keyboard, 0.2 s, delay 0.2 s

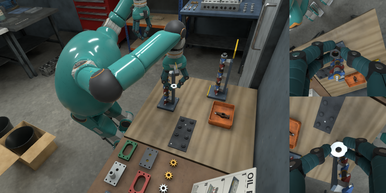R 75 499 597, 0 100 0, -100 0 -3, 18, tips 0 -19 145, 12 16 146, -12 18 147. L -49 410 910, -2 100 1, 82 1 57, 7, tips 0 12 145, 12 -12 146, -12 -13 148. Base. Camera 780, -7 68 73, 100 10 0

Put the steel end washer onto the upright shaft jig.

R> a6 r2 w49 q5 x15 L> x7
